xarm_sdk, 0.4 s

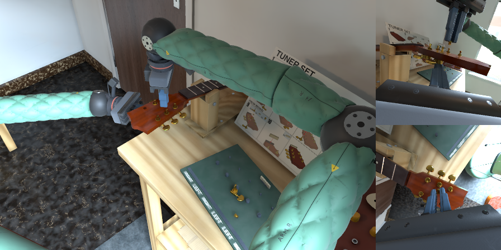R 712 115 1053, -1 -1 -100, -94 -34 1, 9. L 730 169 973, 6 -98 17, -100 -7 0, 0. Base. Camera 73 -295 1719, 62 33 -71, 46 -89 -1
right.set_servo_cartesian([712.2, 114.8, 1053.5, 179.6, -0.3, -69.9])
right.set_gripper_position(71)
left.set_servo_cartesian([729.6, 169.4, 973.1, -0.3, -80.1, 94.1])
left.set_gripper_position(0)
base.move(0.0, 0.0, 0.0)

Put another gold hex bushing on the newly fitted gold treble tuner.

right.set_servo_cartesian([730.0, 160.7, 1044.6, 180.0, -0.3, -68.9])
right.set_gripper_position(0)
left.set_servo_cartesian([729.5, 169.2, 975.8, -0.5, -79.3, 94.3])
base.move(0.0, -0.1, 0.0)
